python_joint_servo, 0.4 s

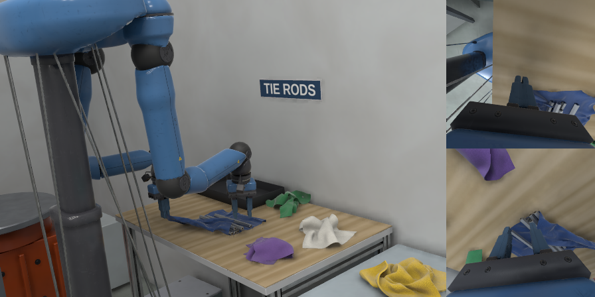R joints -13 -3 101 6 -95 -45, 418 -112 932, 3 11 -99, -86 51 3, 39. L joints -14 -25 116 0 -90 -77, 273 168 909, 0 0 -100, 100 -2 0, 2. Torso joints 845. Base. Camera -632 -1452 1544, 58 78 -22, 79 -61 -9
right.servo_j([-0.233, -0.047, 1.761, 0.105, -1.655, -0.793])
right.gripper.move(0.039)
left.servo_j([-0.246, -0.439, 2.023, -0.002, -1.579, -1.343])
left.gripper.move(0.002)
torso.move(0.845)
base.move(0.000, 0.000, 0.000)

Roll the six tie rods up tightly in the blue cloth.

right.servo_j([-0.308, -0.019, 1.726, 0.062, -1.650, -0.440])
right.gripper.move(0.042)
left.gripper.move(0.004)
